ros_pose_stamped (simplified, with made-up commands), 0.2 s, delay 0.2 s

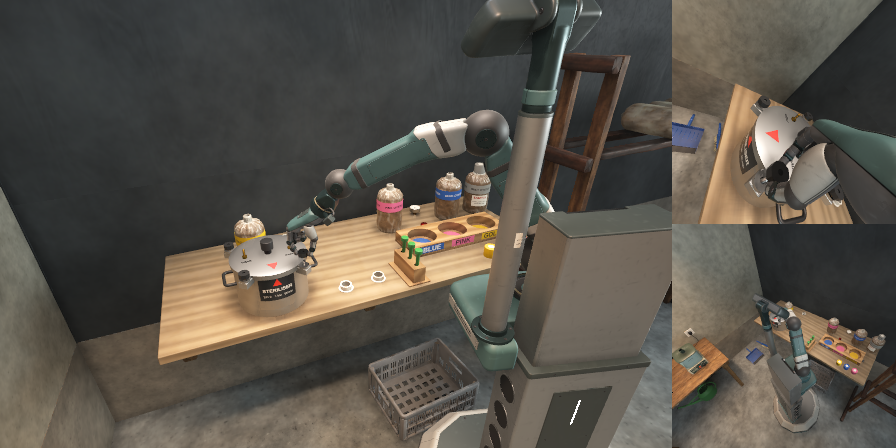R 257 588 200, 0 0 -100, 34 94 0, 15, tips 15 26 124, 15 66 125, 6 45 63. Base. Camera -665 557 762, 88 -6 -46, -9 -99 -4
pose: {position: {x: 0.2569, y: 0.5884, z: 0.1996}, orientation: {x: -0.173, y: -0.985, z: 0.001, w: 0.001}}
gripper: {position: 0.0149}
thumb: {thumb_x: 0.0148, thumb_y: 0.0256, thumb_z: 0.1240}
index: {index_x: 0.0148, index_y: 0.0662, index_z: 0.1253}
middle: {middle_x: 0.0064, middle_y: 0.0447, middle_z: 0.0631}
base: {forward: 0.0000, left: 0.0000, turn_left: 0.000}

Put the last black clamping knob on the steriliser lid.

pose: {position: {x: 0.2560, y: 0.5888, z: 0.1970}, orientation: {x: -0.174, y: -0.985, z: 0.000, w: 0.000}}
gripper: {position: 0.0002}
thumb: {thumb_x: 0.0161, thumb_y: 0.0381, thumb_z: 0.1211}
index: {index_x: 0.0164, index_y: 0.0540, index_z: 0.1222}
middle: {middle_x: 0.0064, middle_y: 0.0448, middle_z: 0.0631}
